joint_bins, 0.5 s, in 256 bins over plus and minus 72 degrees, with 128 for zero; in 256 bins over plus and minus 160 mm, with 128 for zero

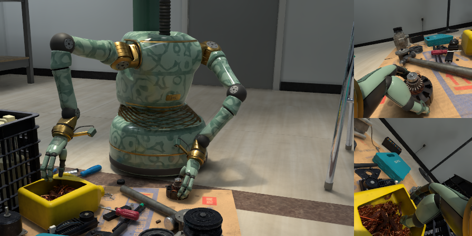R joints 133 64 -32 113 -16 50 -12, 276 -466 129, 12 -11 -99, 72 -68 17, 44, tips 13 11 105, 17 68 105, 4 67 105. L joints 60 4 45 78 -26 38 -15, 325 -85 27, -10 -56 -82, -96 27 -6, 68, tips 12 1 105, 17 -80 105, 3 -80 105. Torso joints 14. Camera 1367 -653 568, -85 46 -24, 47 88 1

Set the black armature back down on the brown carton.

128 128 128 128 128 128 128 138 128 128 128 128 128 128 128 128 128 125 127 128 123 126 126 130 169 128 128 128 128 128 128 128 128 128 128
